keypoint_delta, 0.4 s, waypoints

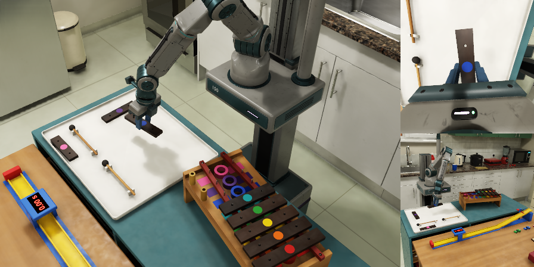R -206 1083 1215, -16 98 13, 64 1 76, 35. Base. Camera 1181, 0 68 73, 100 0 0

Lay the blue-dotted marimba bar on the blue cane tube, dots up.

R597440402513499486472499487 B500500500
